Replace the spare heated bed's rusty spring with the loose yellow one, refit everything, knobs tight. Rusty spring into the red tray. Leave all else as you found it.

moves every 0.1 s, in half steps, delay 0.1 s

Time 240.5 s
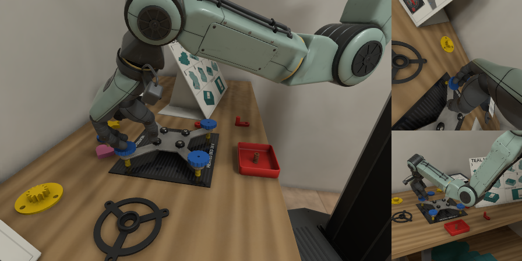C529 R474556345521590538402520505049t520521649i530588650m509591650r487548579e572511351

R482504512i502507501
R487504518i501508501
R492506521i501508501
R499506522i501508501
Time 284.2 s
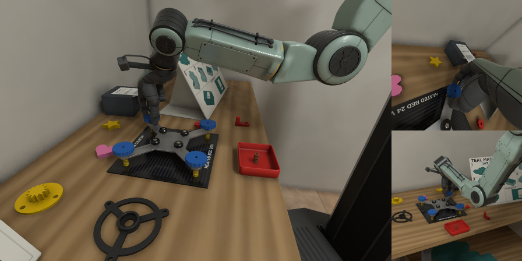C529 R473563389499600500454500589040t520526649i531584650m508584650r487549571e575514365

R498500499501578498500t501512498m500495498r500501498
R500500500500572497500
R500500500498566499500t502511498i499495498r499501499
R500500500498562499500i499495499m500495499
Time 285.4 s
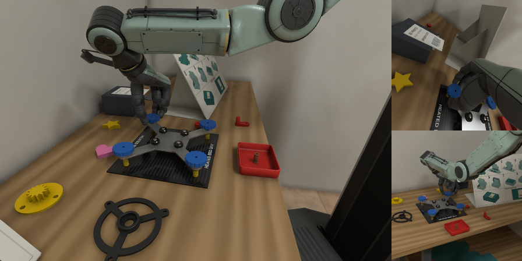C529 R473563389500600500546500589040t519526649i531585650m508585650r486551567e548495363

R500498500500490500500t500499500i500501500m500501500
R500500500500468500500i500501500m500501500
R500500500500446500500t500498500i500503500m500503500
R503500500500434500500t500496500i500504500m500504500
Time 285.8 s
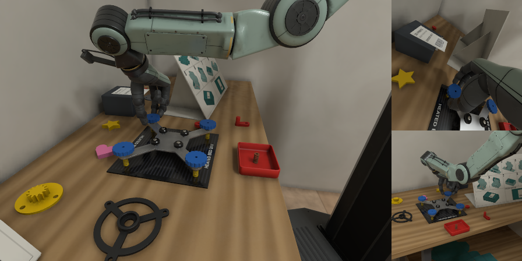C529 R473562389500600500539500592043t519524649i531586650m508587650r486551567e552499363

R501500498499426502500
R501502498499422502500t500499500r500499504
R502502501502422501500r501497507
R502500501502426501500r501497508
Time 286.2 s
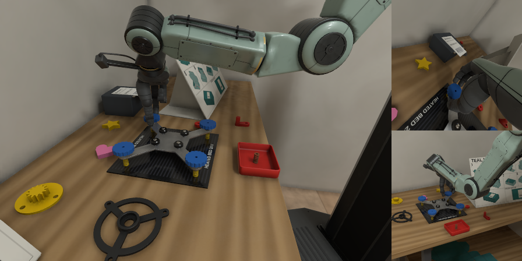C529 R473562389501600499480501598051t519521649i531590650m508591650r486551568e569511364

R500500500499428502500r501499507
R500502500499430502500r500500505
R500502500499434502500r500500504
R500500500499440502500
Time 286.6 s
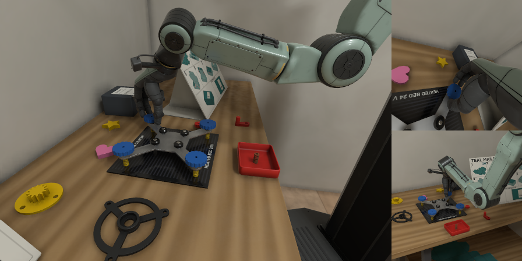C529 R473562389501600500431500572050t519521649i531590650m508591650r487549577e582517367

R500500500499462502500
R500500500499486502500
hold
hold
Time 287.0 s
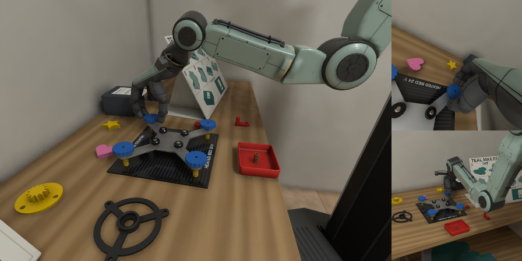C529 R473562389500600500413500549050t519521649i531590650m508591650r487548580e586519369

R500502500t500503500i500497500m500496500
R500502500498502499500t500505500i500495500m500495500
R500500500498506499500t500505500i500495500m500495500
R500500500500512500500t500505500i500496500m500496500
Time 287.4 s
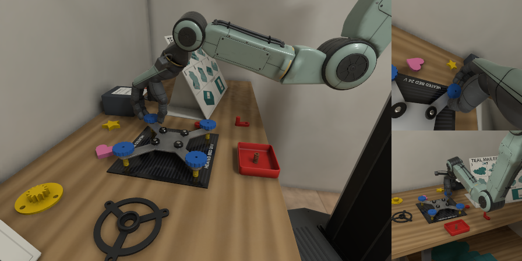C529 R473562389500600500413500550044t519524649i531587650m508587650r487548580e586519369

R500500500500532500500t500504499i499499499m500498499
R500500500500554500500t501512498i499496499m500495498r500500497
R500500500501564498500t502518496i499492498m500492497r500500496
R498500499501570498500t502518496m500491497
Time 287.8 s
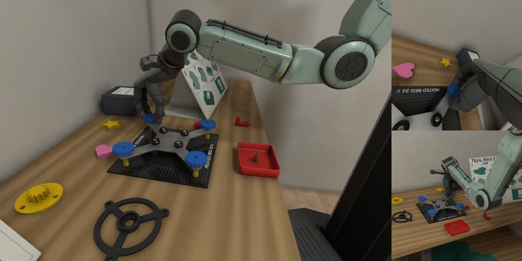C529 R473563389500600499427501569041t519526649i531586650m508586650r487548579e583518368

R498500499501574498500t502519496i499491498m500490497r500500496
R499498502501576498500t503518496
R499498502501578498500r500500497
R500498500501580498500r500501497
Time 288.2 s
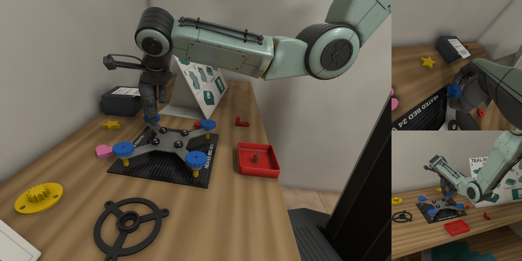C529 R473563389500600499481500598039t518527648i531585649m508585649r487548574e571512364

R500498500501574498500
R500498500500568500500t505518496r500501497
R502498501500562500500
R502498501500538497500r500501497
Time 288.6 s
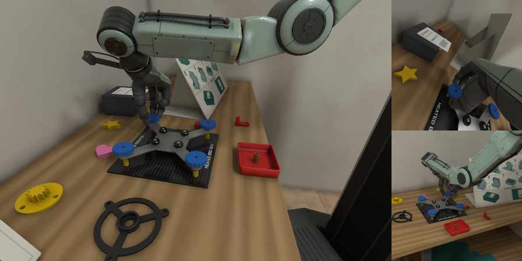C529 R473563389499600500535500594039t517527648i531585649m509586649r487549570e554500362

hold
R502498501500502500500
Rt507518496m499490497r499502499
Rt505514497i499494499m499492498r500501500
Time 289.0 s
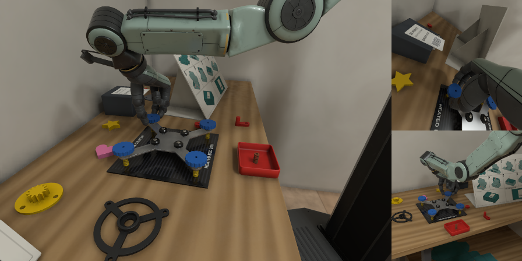C529 R473563389500600500545500589039t517527648i531584649m509585649r487550568e548495363

Rt502505500i500498500m500498500
Rt499500500i500501500m500501500r501499501
Rt500499500r500499500
Ri500501500m500501500
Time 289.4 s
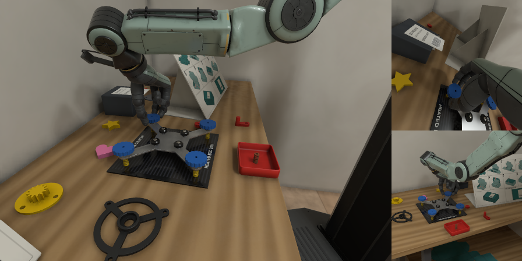C529 R473563389500600500545500589042t517525649i532585649m508586650r487551568e548495363

Rt501500500i500501500m500501500
R498498499500498500500t501498500i500503500m500503500
R498490499500494500500t501493500i500507500m500507500r500499504
R500480500500488500500t502490500i499510500m500510500r500499506
R503466500500476500500t502489500i499512500m500511500r500498508
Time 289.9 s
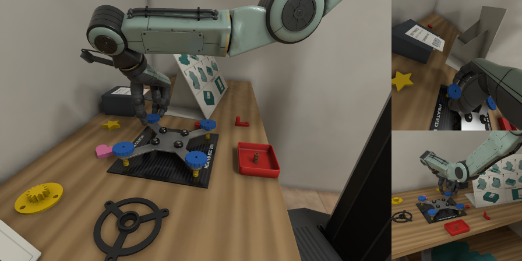C529 R473562389500600500543500590048t517522648i532589649m508590650r487550568e549496363

R507456497500464500500t501489500i499512500m500511500r500499507
R517454497500460500500r500499506
R525456496500460500500t500496500
R529458494500460500500
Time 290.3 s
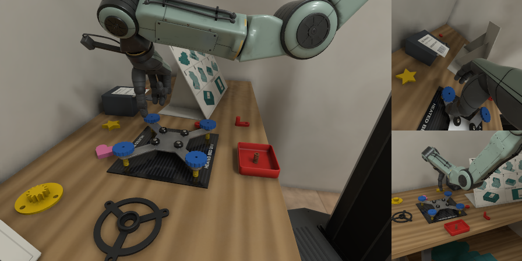C529 R475553389500600500521500598075t519509649i531603650m508603650r487548578e558503362

R537460492500460500500
R547462492500460500500
R550464492500460500500
R556462491500458500500
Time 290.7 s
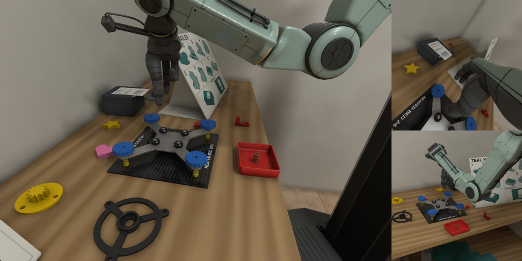C529 R483544388500600500491500600077t519508649i530604649m508604650r487548579e572513363

R561462490501456498500
R554468489501462498500
R537478492498474499500
R520490497498486499500
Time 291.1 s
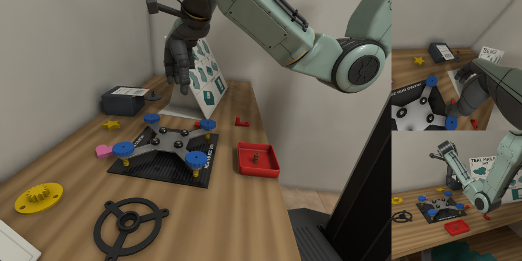C529 R495536386500600501461499592077t519508649i530604649m508604650r487548579e587519364

R506498499
hold
hold
hold
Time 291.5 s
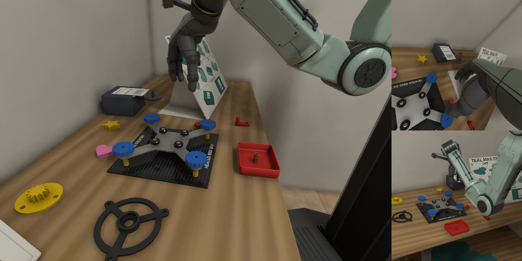C529 R498534385500600500455500589077t519508649i530604649m508604650r487548579e590520364

hold
hold
hold
hold
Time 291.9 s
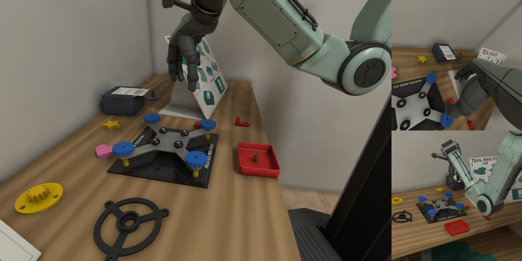C529 R498534385500600500455500589077t519508649i530604649m508604650r487548579e589520364

hold
hold
hold
hold
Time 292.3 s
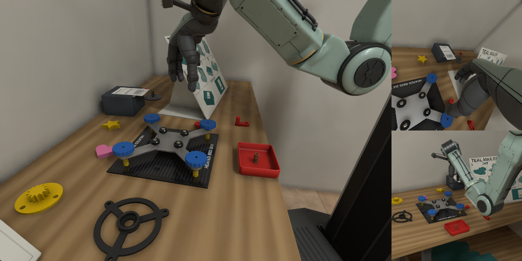C529 R498534385500600500455500589077t519508649i530604649m508604650r487548579e589520364

done
